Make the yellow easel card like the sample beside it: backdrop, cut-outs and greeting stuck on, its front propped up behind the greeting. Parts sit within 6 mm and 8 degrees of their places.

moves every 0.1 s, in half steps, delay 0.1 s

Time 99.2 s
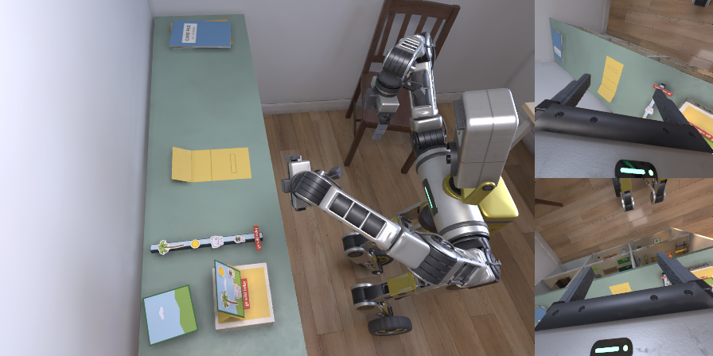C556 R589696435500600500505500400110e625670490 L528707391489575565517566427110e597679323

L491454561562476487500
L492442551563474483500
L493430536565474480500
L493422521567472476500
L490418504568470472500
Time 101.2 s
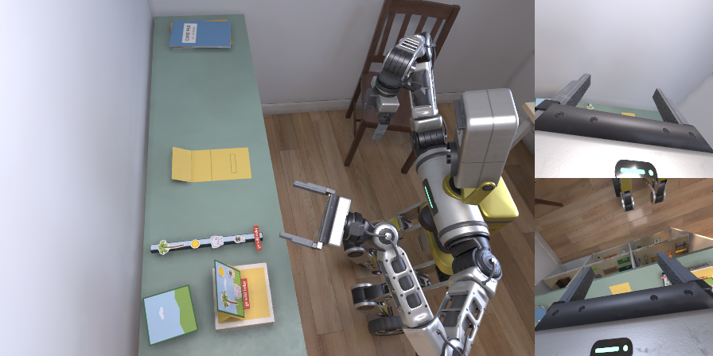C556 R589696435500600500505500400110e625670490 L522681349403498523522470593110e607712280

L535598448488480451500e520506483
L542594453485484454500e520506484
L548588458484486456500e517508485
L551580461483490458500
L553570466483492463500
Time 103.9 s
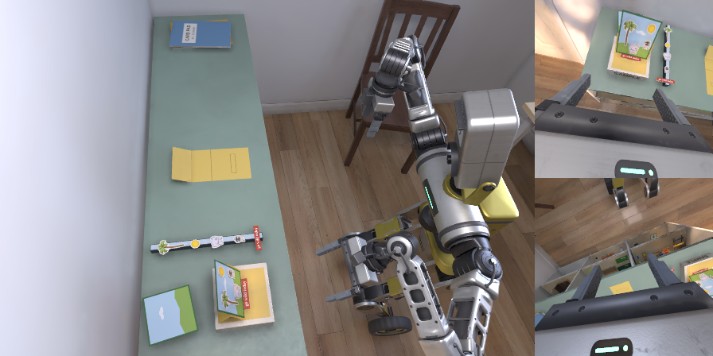C556 R585701436496600492496492400070e620678496 L548727330430571491486500599110e613715274

R440574524475526507500 L440542570
R439574526474526504500e509560545 L442542571
R439574526474526504500e513560540 L443542569
R444568524475532502500e512556533 L441544568
R465542516479554489500e509532519 L441546568
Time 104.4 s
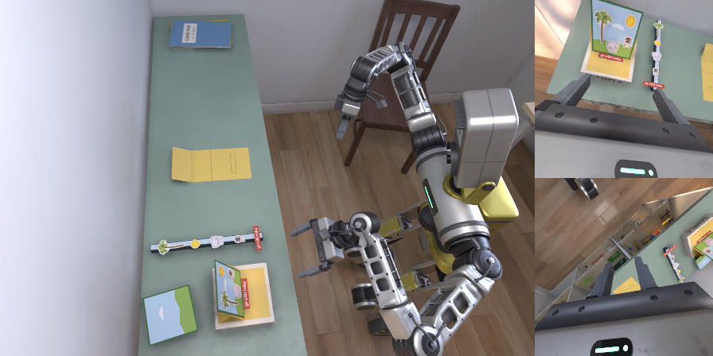C556 R569720443486594471472468410038e621695509 L532738349430571490486500599110e596718289

R488512503482576475500e507504505 L443546567
R499498497483586469500e507492499 L444548565
R500498500484588467500 L444548565500502500500
R501500503484588467500 L446552566
R502500501484588467500 L448554561
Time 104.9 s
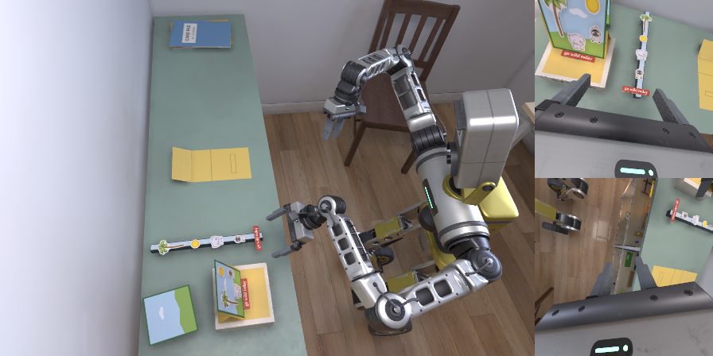C556 R564726445483592465416467456038e623698512 L516751368430571490487500599110e584723308

R501500498484588467500 L462552545
R496504500483582469500 L476544527
R474530511478560480500 L488526512
R449560522473538493500
R439574526470526498500
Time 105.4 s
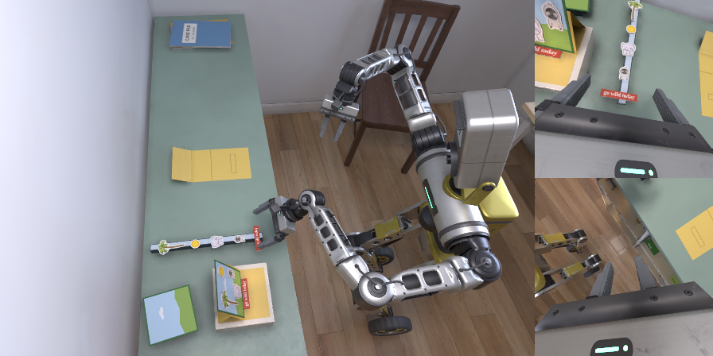C556 R562729446481591462405493530038e624699513 L507763378430571491487500599110e580728321

R439574526470524498500
R439572526470524498500
R443566526472520499500
R465540516483512499500
R489512506
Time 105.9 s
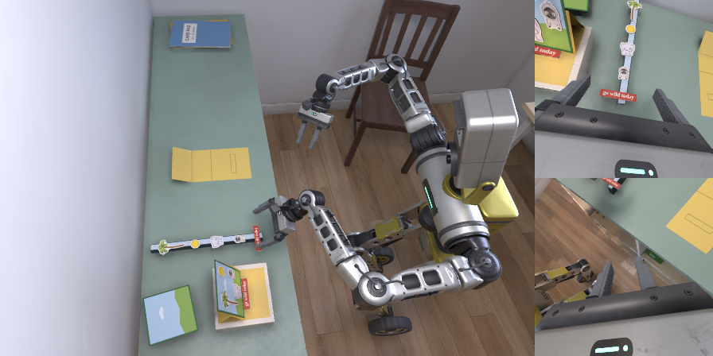C556 R545748453472578443415507551038e625712517 L507763378430571491487500599110e580728321

R500500500
hold
R498502499498502499500 L500506500
R485516505486510496500 L498528499500498500500
R475528509477516497500 L496552498
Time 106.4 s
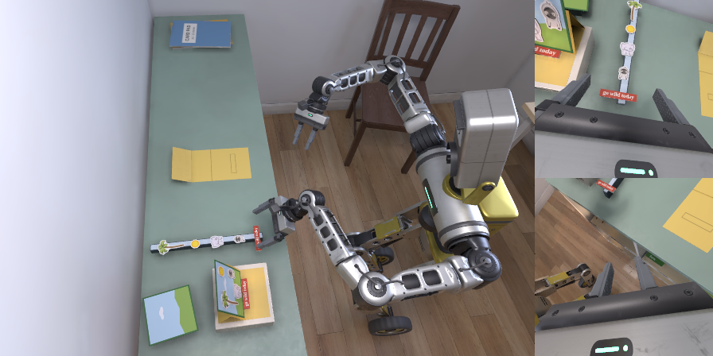C556 R544750454471576442416509553038e624713517 L507764378430571491487500599110e580729321

R481522509484510497500 L496562498500498500500
R494506504494504500500 L499560497
R498498499 L500542500
L500520500
L500508500
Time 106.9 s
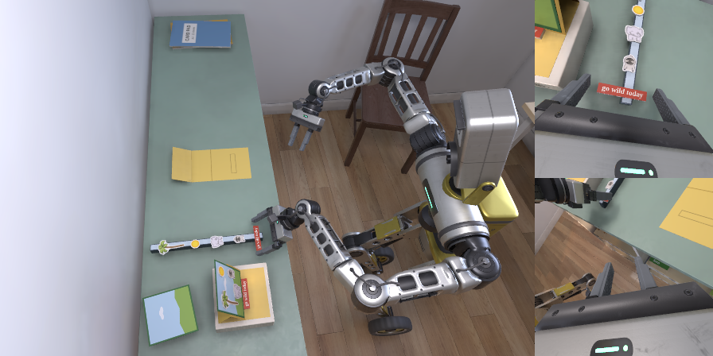C556 R540754455468569436420517558038e625716517 L506778378430571490485500599110e581736321

L500502500500498500500
hold
hold
hold
L500500500500500500475
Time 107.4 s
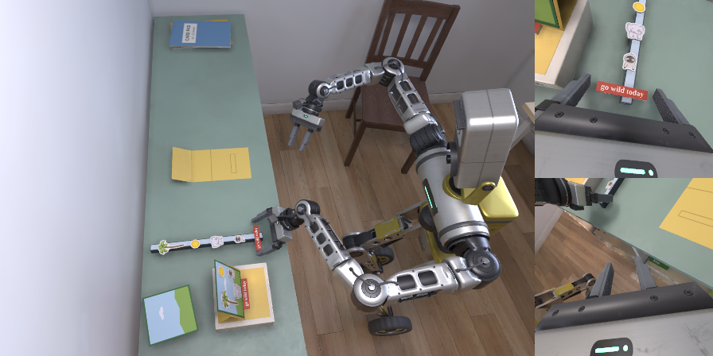C556 R540754455467570436420517558038e625716517 L506779378430571489485500599110e581736322

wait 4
L500500500500500500495
hold
hold
L500480500
L500458500e496470498
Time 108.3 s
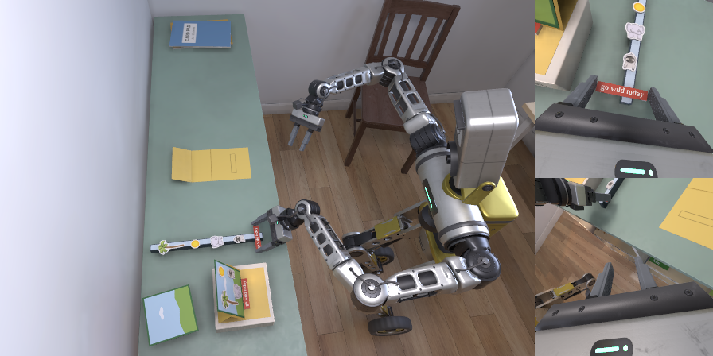C556 R540754455468570436420517558038e625716517 L506779378430571489485500599089e581736322

L501434498
L500424500
L500448500
L500484500
hold
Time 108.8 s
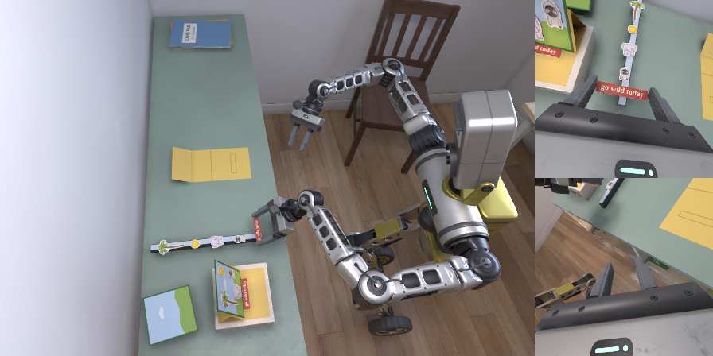C556 R540754455467569436420517558038e625717517 L506764378430571489485500599089e580728321

hold
hold
B500500495
B500500485
B500500474
R501500503 L501500503 B500500464
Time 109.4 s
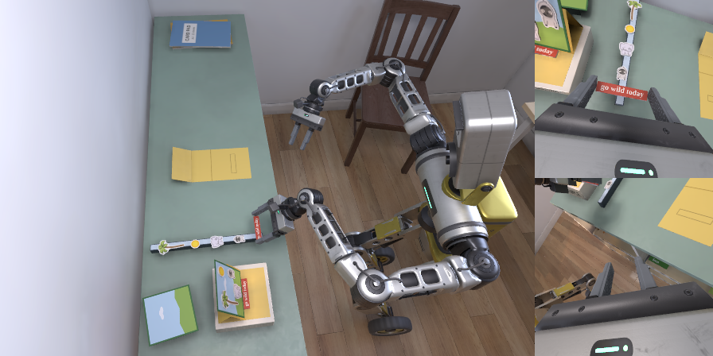C556 R541754457466570437422517560038e627717518 L506764381430571491487500599089e579728323

L501500503 B500500455
L501500503 B500500447
R502500501 B500500439
L499500502500502500500 B500500433
B500500428
